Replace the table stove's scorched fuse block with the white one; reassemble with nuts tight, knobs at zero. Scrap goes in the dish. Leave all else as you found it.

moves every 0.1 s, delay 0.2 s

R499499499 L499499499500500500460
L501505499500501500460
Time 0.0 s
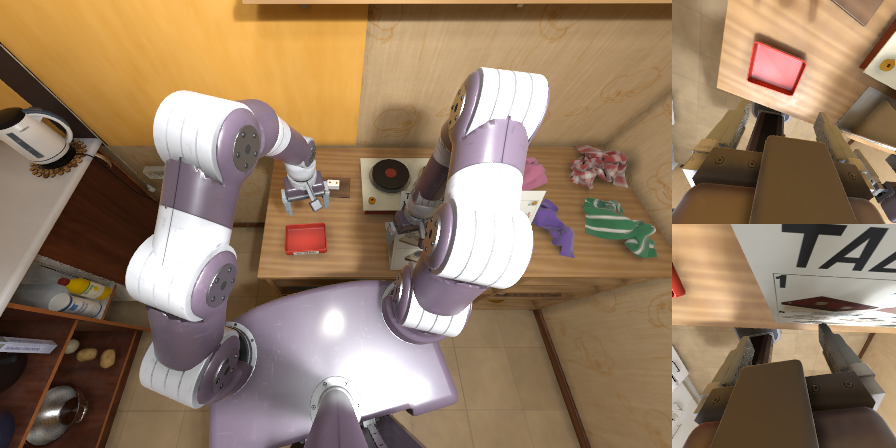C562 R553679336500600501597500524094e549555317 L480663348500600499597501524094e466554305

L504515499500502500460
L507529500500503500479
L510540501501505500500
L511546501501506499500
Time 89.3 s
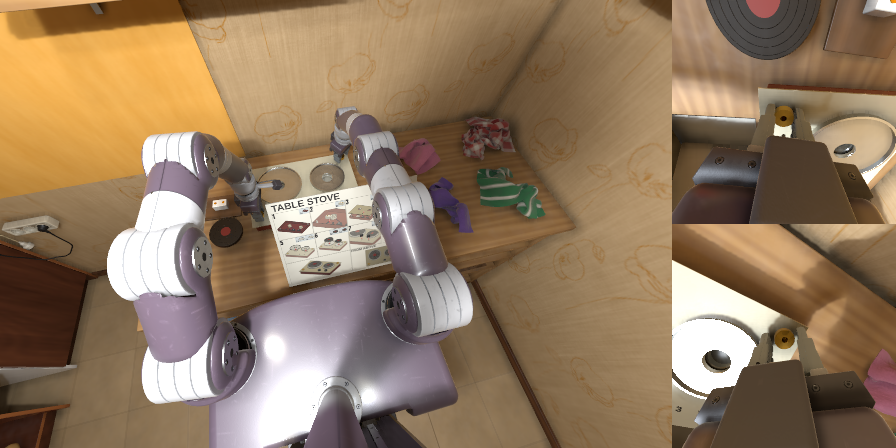C562 R506691428494596526576487564037e523608350 L436693360500600500468500595026e441580319

R500498498496556514500 L500499499501443499500
R500498498497555515500 L500499499500446500500
R500498498497555515500 L500499499500466500500
R500499498497551513500 L500499499500487500500
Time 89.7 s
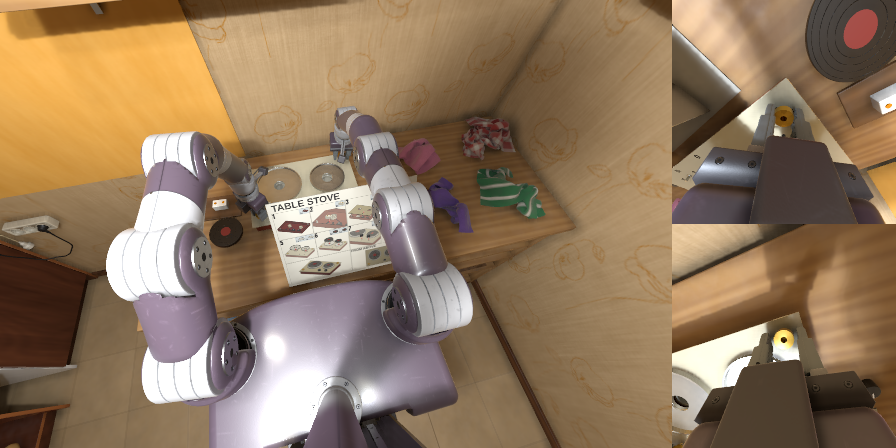C562 R506691428494596526599509490037e523609350 L436693360500600500409500541026e441580319

R500499499498533508500
R500499499500509502479
R500498498502480495500
R500499498503457489500
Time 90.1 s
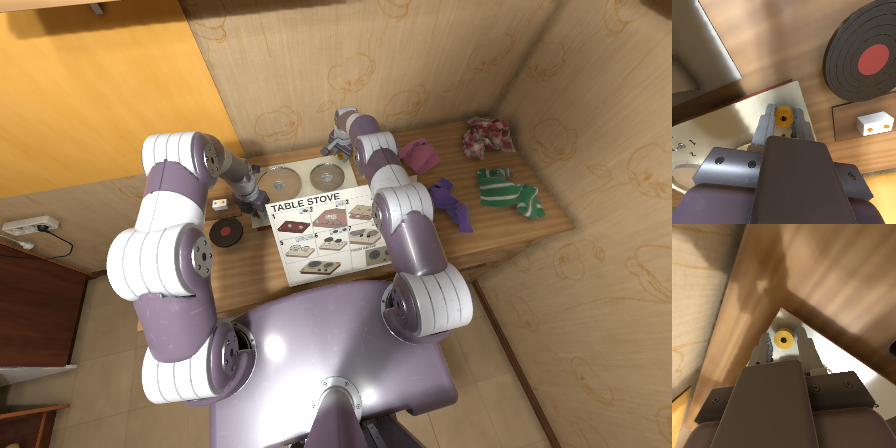C562 R506691428494596526582519446028e523609350 L436693360500600500405500530026e441580319

R500499498503446486500
R500499499503443485500
R500500499503443485500
R500500499504444485500
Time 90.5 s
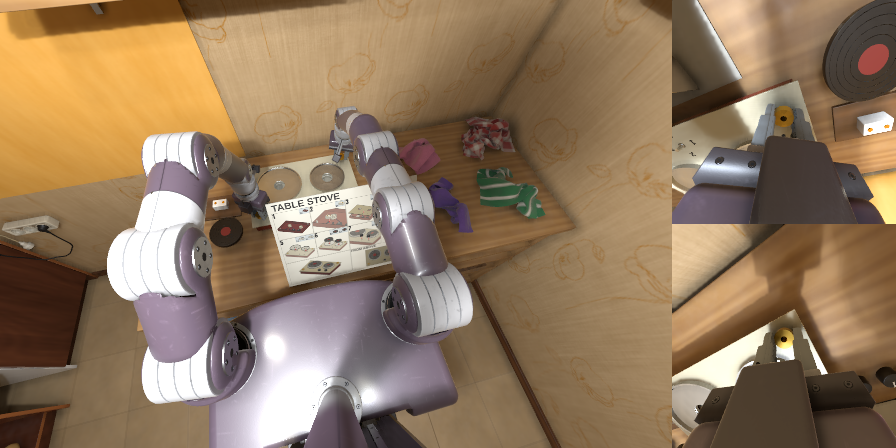C562 R506691428494596526599503512026e523608351 L436693360500600500405500530026e441580319

R500499499505445485500
R500499498505449486500
R500499498503466490500
hold
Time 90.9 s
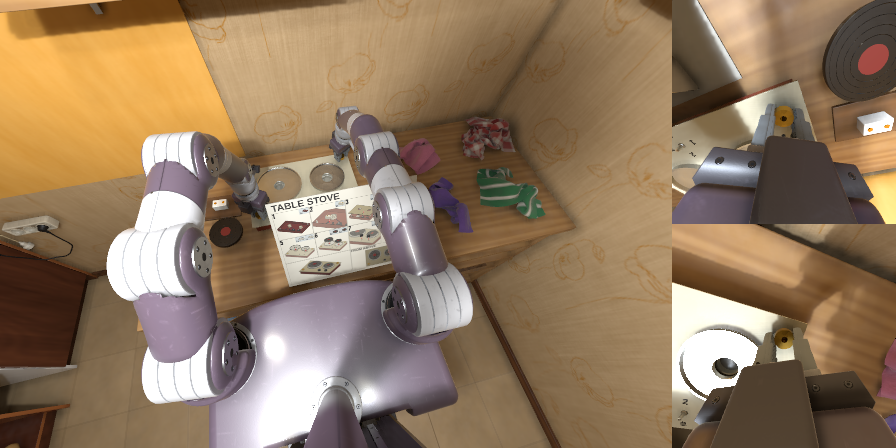C562 R506691428493596525560484578027e523608350 L436693360500600500405500531026e440580319

R500500498501498498500
hold
R500500498501500499510
R500500498501501500509
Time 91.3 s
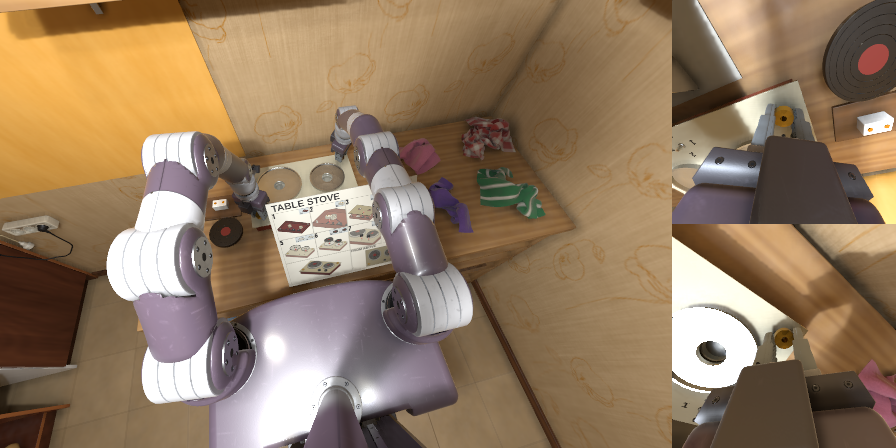C562 R506691428494597525550481585027e523609350 L436693360500600500405500531026e441580319

R500500499501506501500
R500498499499524506500
R500498499497543511500
R501498499497553513500
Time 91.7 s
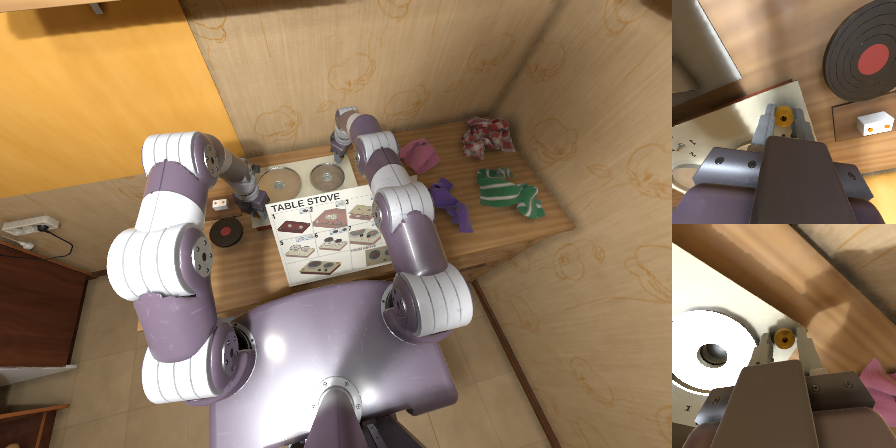C562 R506691428494596526562484577036e523608350 L436693360500600500405500531026e441580319

R501499498497555514500
R500499498497555514500
R500499498496556515500
R500499499497555515500
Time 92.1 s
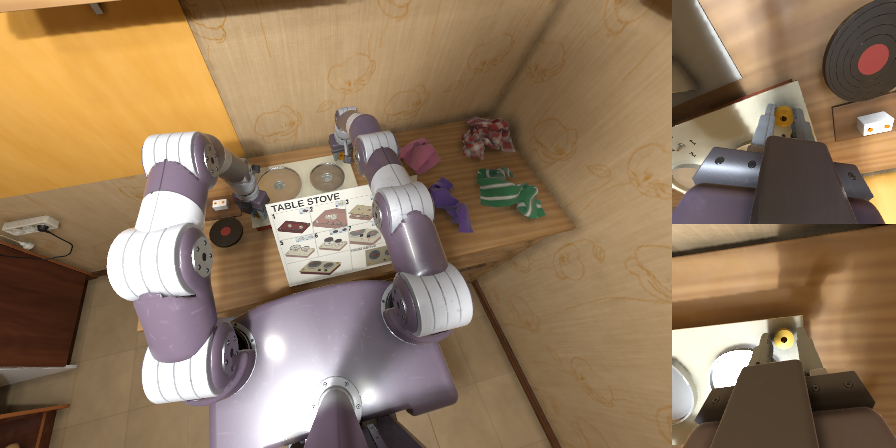C562 R506691428494596526599503510036e523608350 L436693360500600500405500531026e441580319

R500499498497552514500
R500499498498533508500
R500498498499509502480
R500498499501479495500
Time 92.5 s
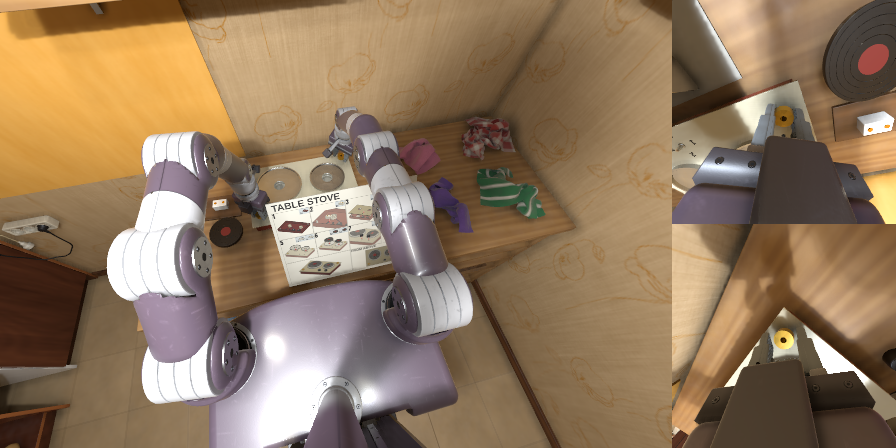C562 R506691428494596526582519446036e523608350 L436693360500600500405500531026e441580319

R500498499503457489500
R500499498504446486500
R500499498504444486500
R500500498503444486500
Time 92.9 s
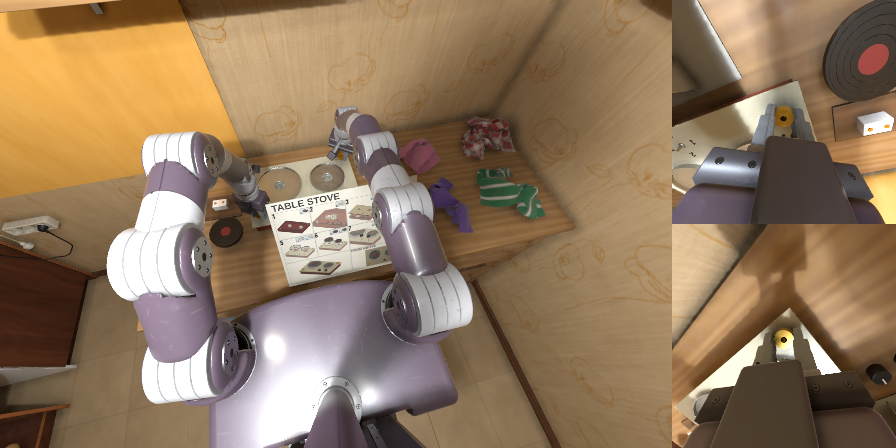C562 R506691428494596526599508492027e523608350 L436693360500600500405500531026e441580319

R501499498504445485500
R501499498504444484500
R500499498504448485510
R500499498503468490500
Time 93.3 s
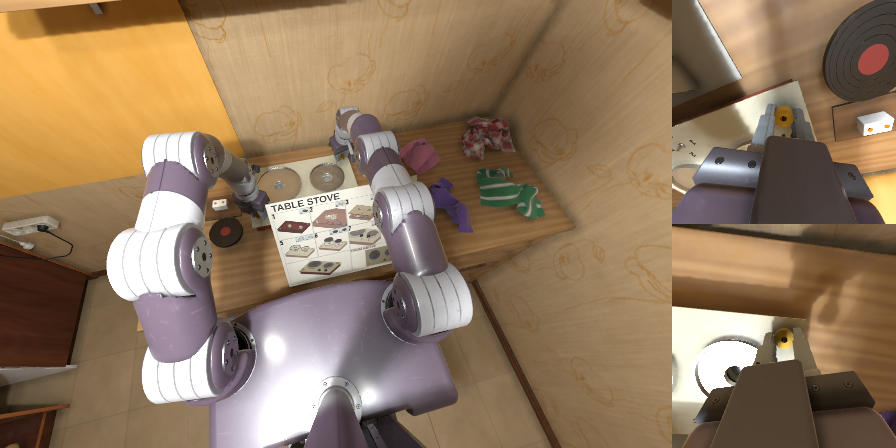C562 R506691428492596525574488566027e523608350 L436693360500600500405500531026e441580318

R500499499502492496500
R500498499500521504500
R501499499498543511500
R501499499497553514500
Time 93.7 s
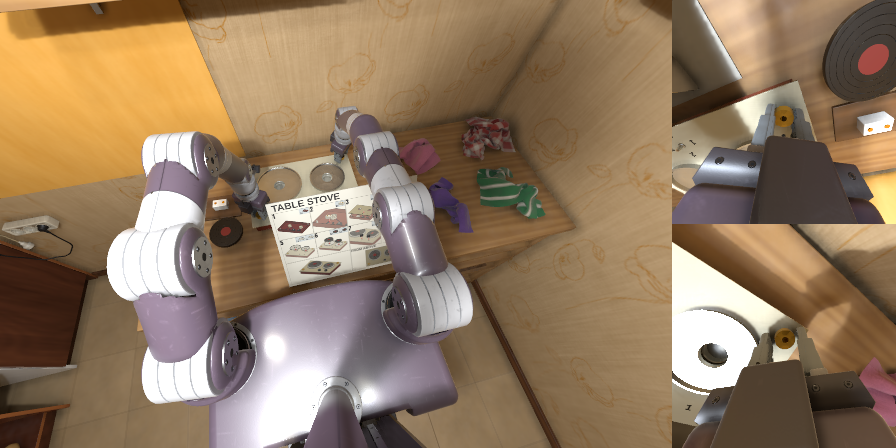C562 R506691428494596526562483577036e523608350 L436693360500600500405500531026e441580319

R501499499496555514500
R500498498496555514500
R500498498497555514500
R500498498497555514500
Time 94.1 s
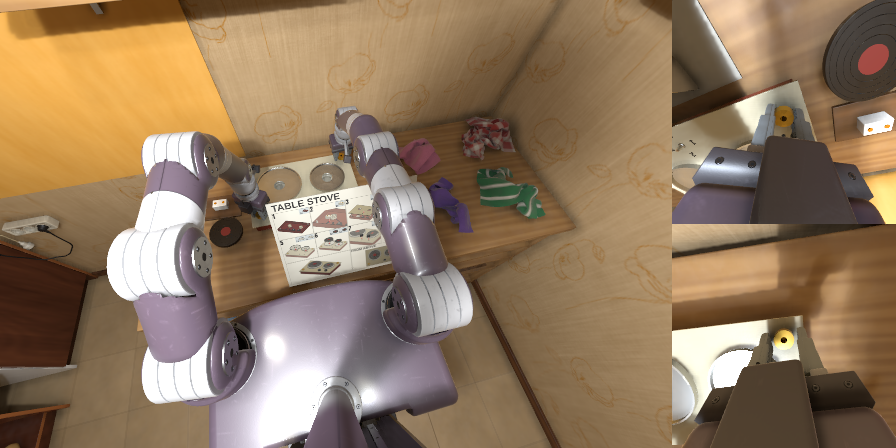C562 R506691428494597525599503511037e523609350 L436693360500600500405500531026e441580319

R500499498497551514500
R500499499498533509500
R500499499500509502479
R500499498502480495500
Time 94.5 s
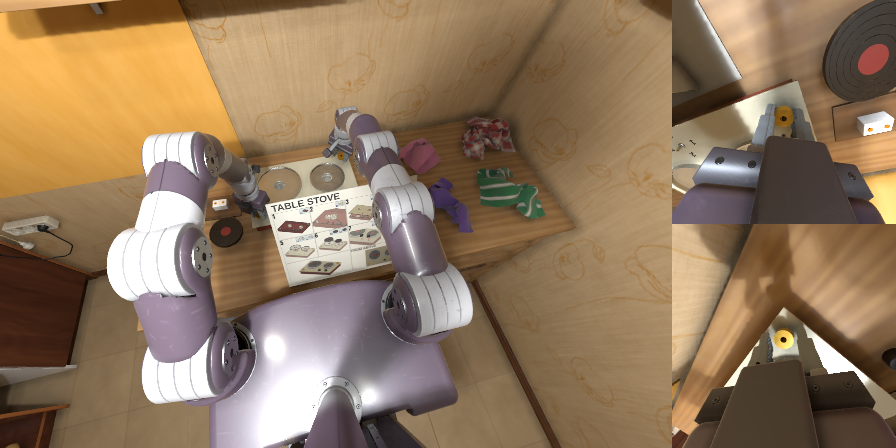C562 R506691428494596526582519446036e523608350 L436693360500600500405500531026e441580319

R500499498503457489500
R500499498503446486500
R500499498503444485500
R500500498504444485500
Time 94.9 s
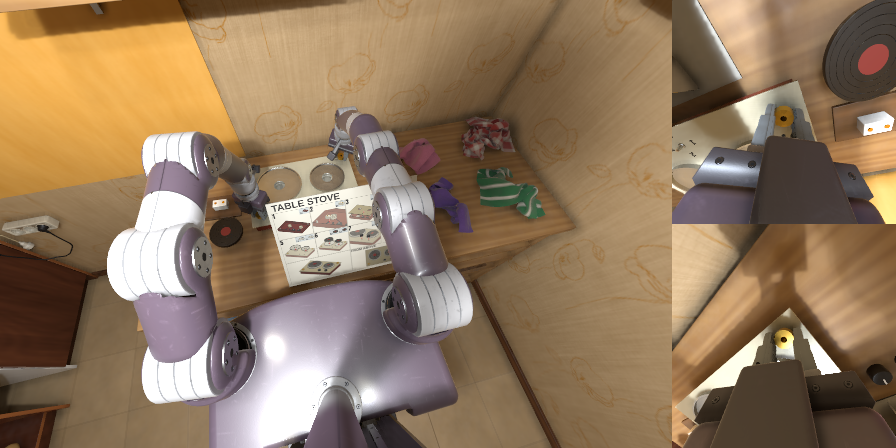C562 R506691428494596526599509492027e523608350 L436693360500600500405500531026e441580319

R500500498504444485500
R500499498504444485500
R500499498504448485510
R500499498503468490500
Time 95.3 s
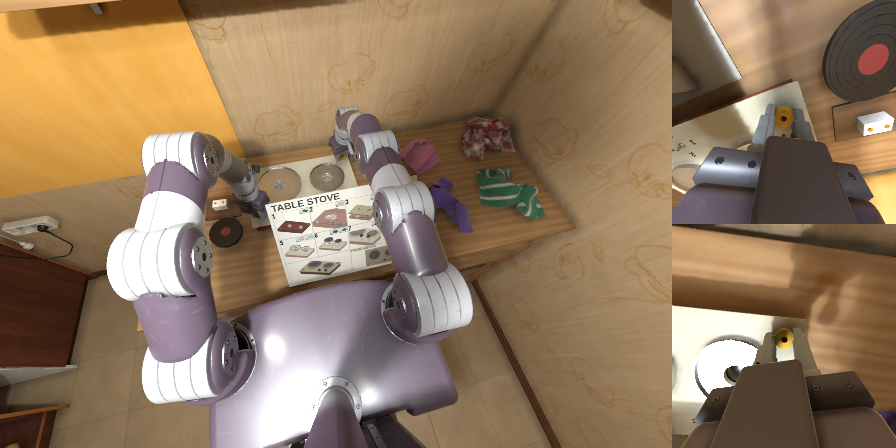C562 R506691428492596525574488567027e523608350 L436693360500600500405500531026e440580318

R500498499501493496500
R501498499499522505500
R501499499498543511500
R501499499497553514500
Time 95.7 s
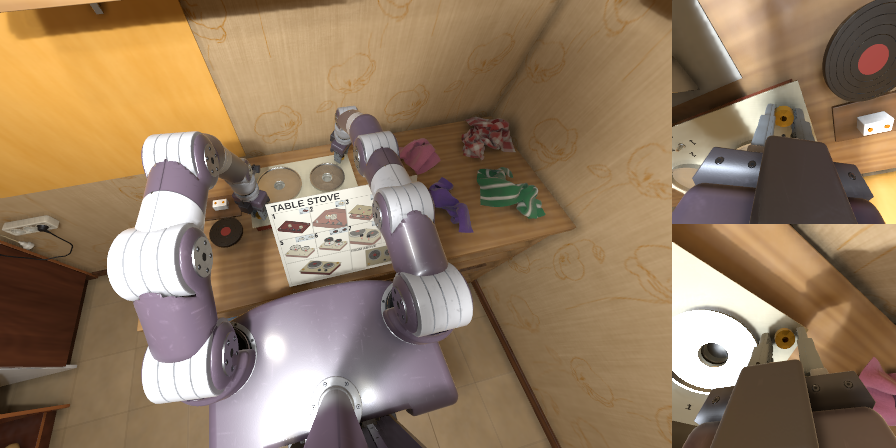C562 R506691428494596526562484577037e523608350 L436693360500600500405500531026e441580319

R500499498497555514500
R500499498496556514500
R500498499496556514500
R500498499497555515500
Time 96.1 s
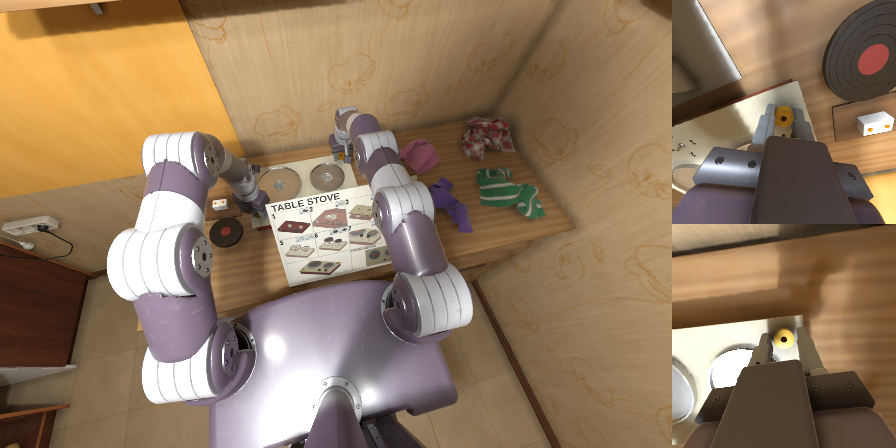C562 R506691428494596526599503510037e523608350 L436693360500600500405500531026e441580319

R500499498498551514500
R500499498498533509500
R500499499499509502479
R500499499501480494500
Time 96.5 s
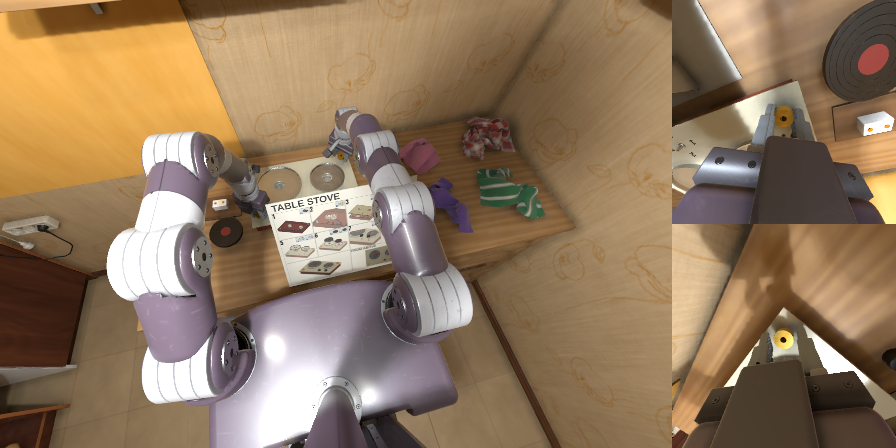C562 R506691428494596526582520446037e523608350 L436693360500600500405500531026e441580319

R500499498503457489500
R500499498504446486500
R500500498504444486500
R500500498503443485500
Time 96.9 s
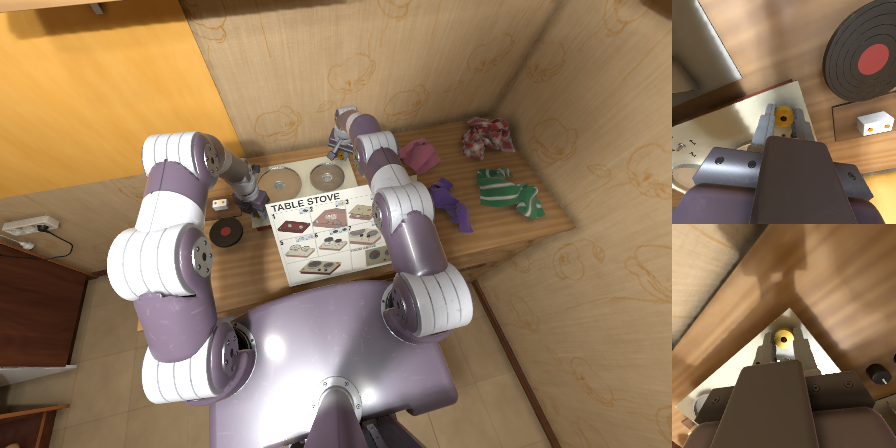C562 R506691428494596526599509491027e523608351 L436693360500600500405500531026e441580319

R500500499503444485500
R500500498504445485500
R500499498505448485500
R500499498504467490500
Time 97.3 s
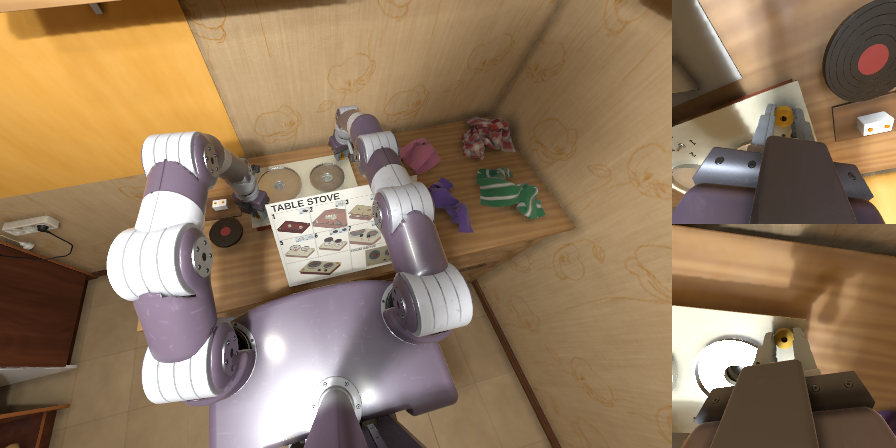C562 R506691428492597525574489567027e523608350 L436693360500600500405500531026e440580318

R500500498502487495500
hold
hold
R500499498500500500500
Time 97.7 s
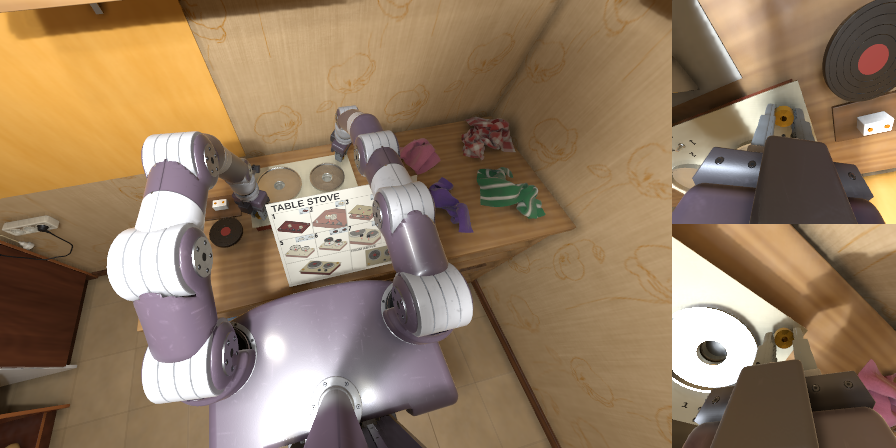C562 R506691428494596526550481585027e523608350 L436693360500600500405500531026e441580319

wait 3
R500499498500501500510
R500500498500506501509
R500499499499524506500
R500499499498543511500
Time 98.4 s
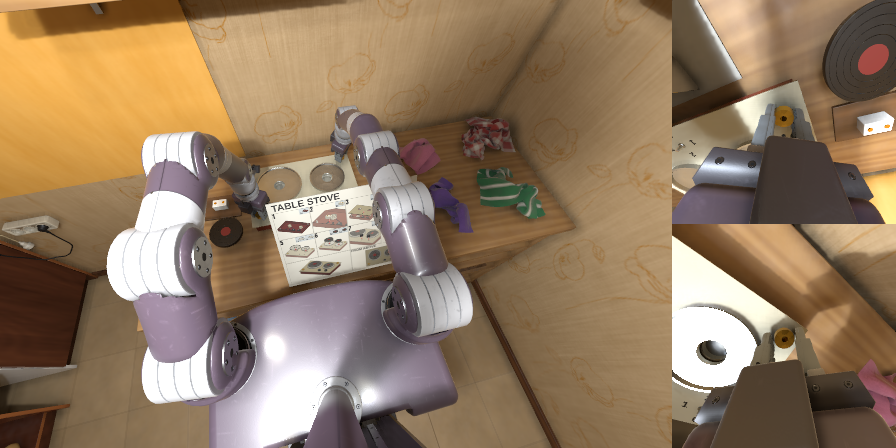C562 R506691428494597525551481584037e523608350 L436693360500600500405500531026e441580319

R501499499497553514500
R500499498497555514500
R500498498496555514500
R500498498496556515500
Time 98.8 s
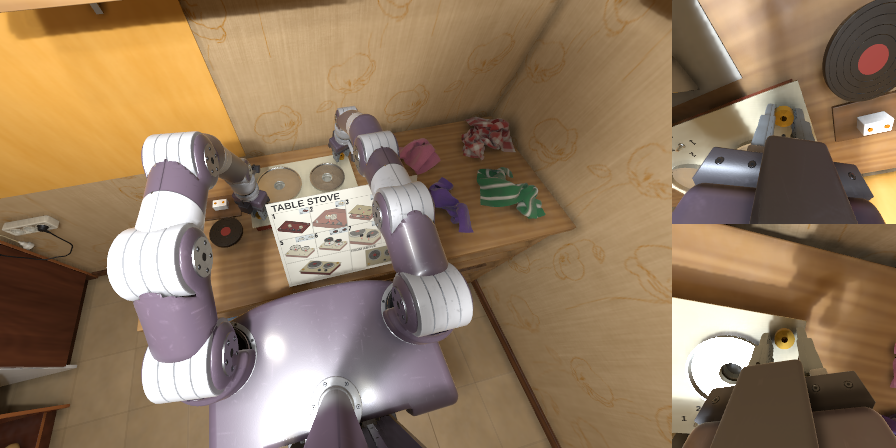C562 R506691428494596526592495540036e523608350 L436693360500600500405500531026e441580319

R501499499497555515500
R500499499497551513500
R500499498498533508500
R500499498500509502480
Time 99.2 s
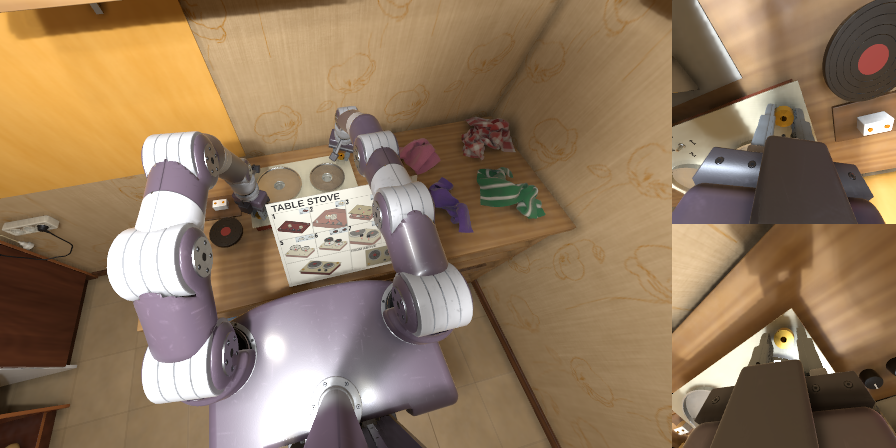C562 R506691428494596526591516462036e523608350 L436693360500600500405500531026e441580319

R500499498502479495500
R500499498503457489500
R500499498503446486500
R500499498503444486500
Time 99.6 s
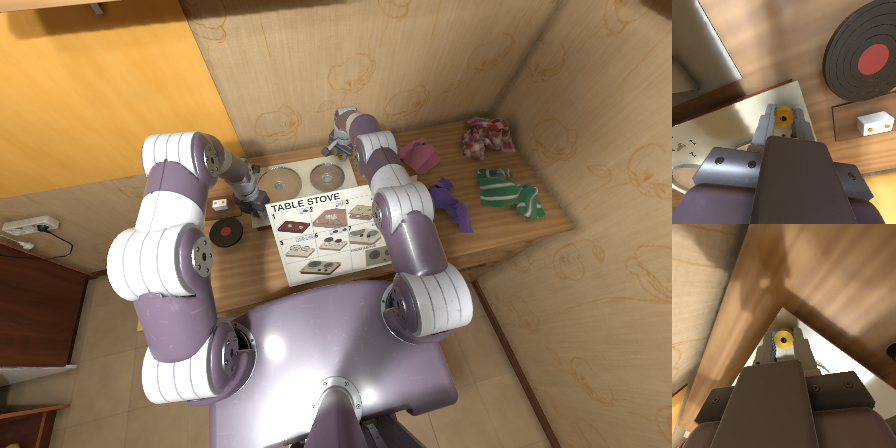C562 R506691428494596526592515463027e523608350 L436693360500600500405500531026e441580319

R500500498503444486500
R500499498504445485500
R501499498504445484500
R500499498504448485510
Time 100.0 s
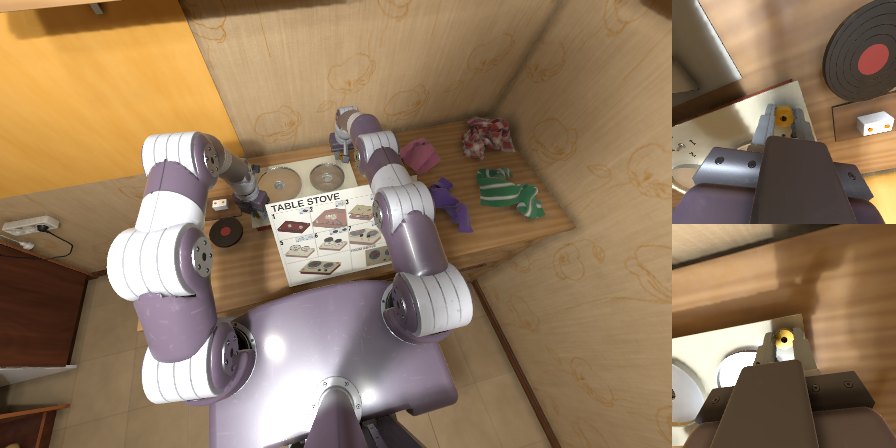C562 R506691428493596525591496541026e523608350 L436693360500600500405500531026e440580318

R500499498503467490500
R500499498502492496500
R500498499500521504500
R501499499498543511500
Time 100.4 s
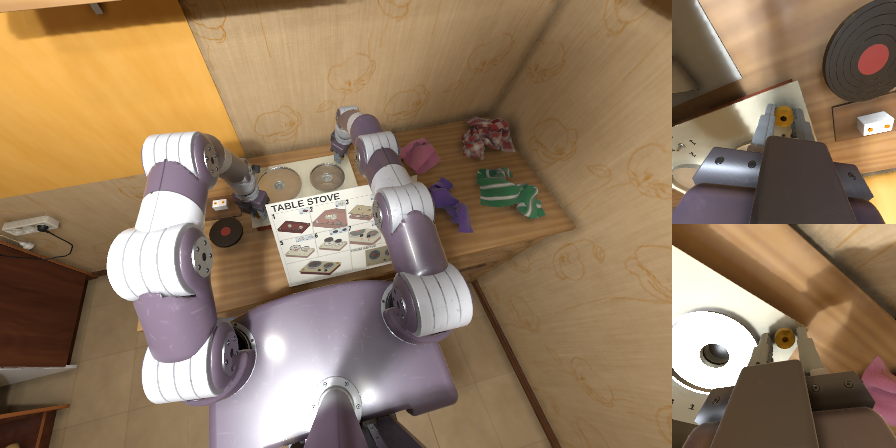C562 R506691428493597525552482584037e523608350 L436693360500600500405500531026e441580319

R501499499497554514500
R501498499497555514500
R500498498496555514500
R500499498496556515500
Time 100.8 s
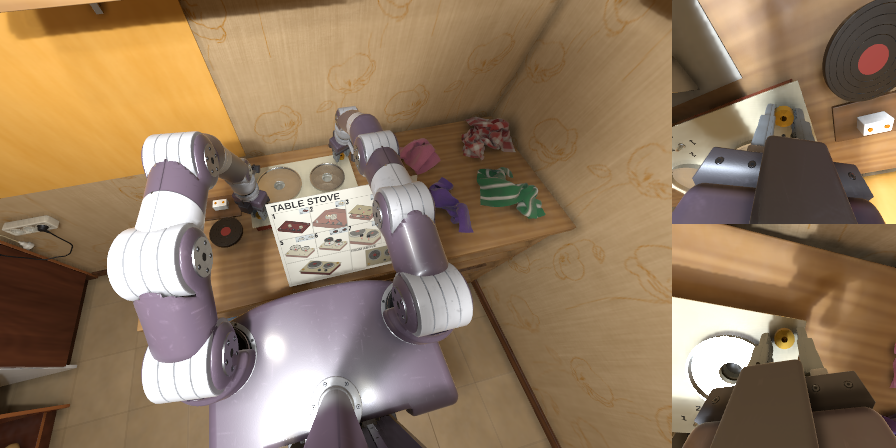C562 R506691428494596526592495539037e523608350 L436693360500600500405500531026e441580319

R500499499497555515500
R500499499497551513500
R500498498498533508500
R500499498500509502479
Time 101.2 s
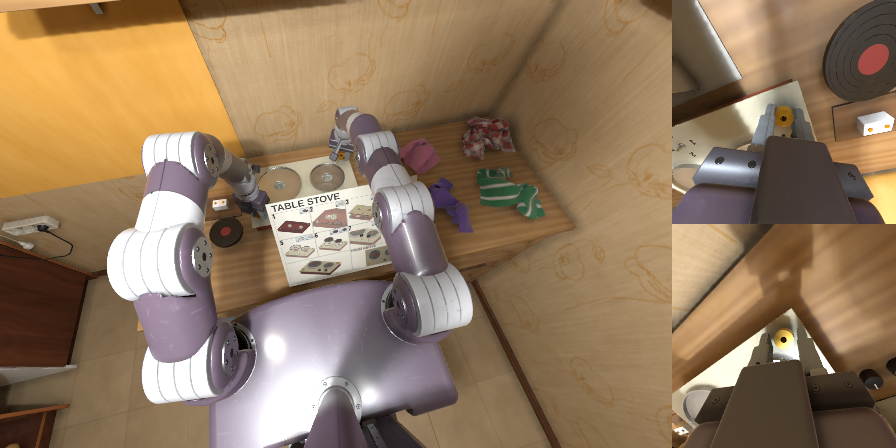C562 R506691428494596526591516462037e523608350 L436693360500600500405500531026e441580319

R500499498502479495500
R500499498503457489500
R500499498503446486500
R500499498503444485500
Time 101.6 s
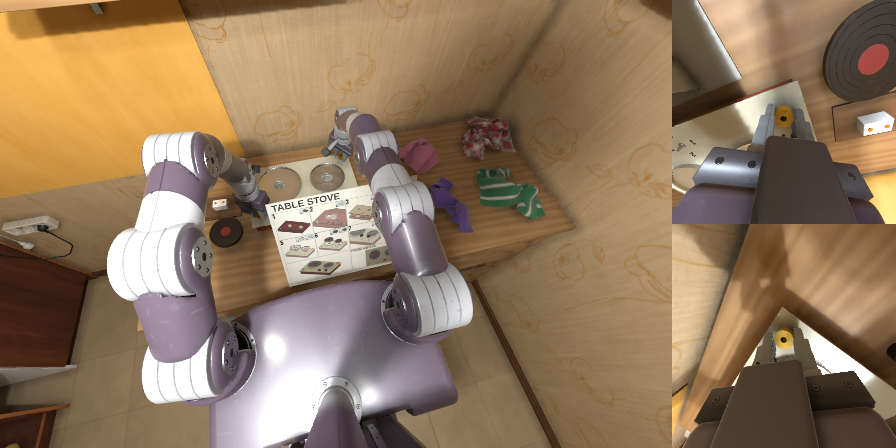C562 R506691428494596526592516463027e523607350 L436693360500600500405500531026e441580319

R500500499503444485500
R500499499504444485500
R500499498504444485500
R500499498504448485510
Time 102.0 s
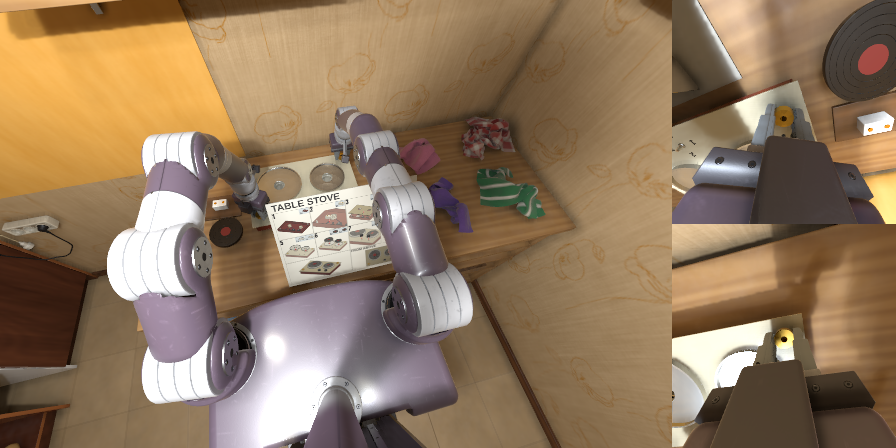C562 R506691428493597525591496541026e523608350 L436693360500600500405500531026e440580319

R500499498503468490500
R500500498502492497500
R500498499500522505500
R501498499498543511500
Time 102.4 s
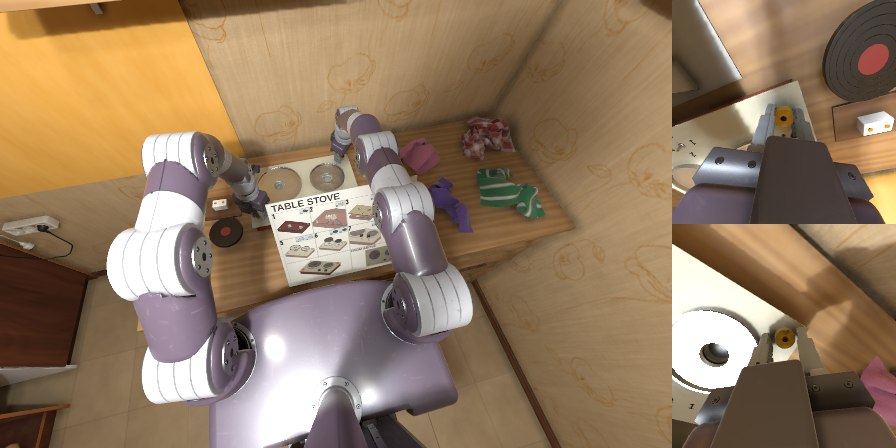C562 R506691428494597525551482584037e523608350 L436693360500600500405500531026e441580319

R500498499497553513500
R500499499496555514500
R500499499496555514500
R501499498497555514500
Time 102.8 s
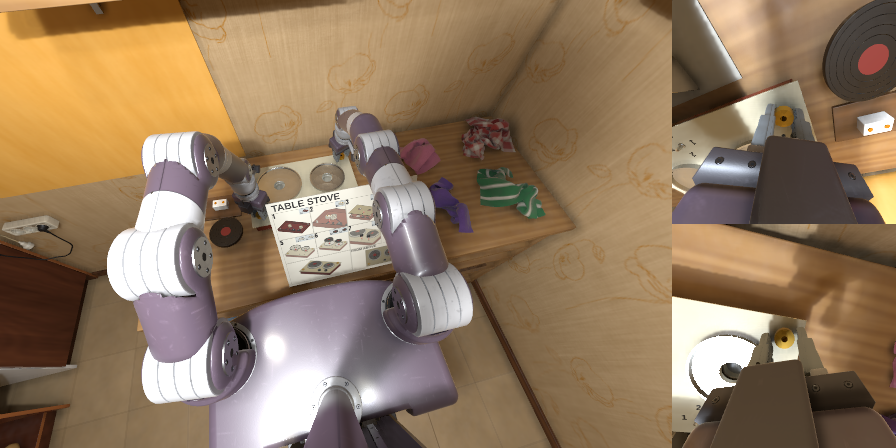C562 R506691428494596526592495539037e523608350 L436693360500600500405500531026e441580319

R500499498497555514500
R500499498497551514500
R500499499498533509500
R501499498500509502479
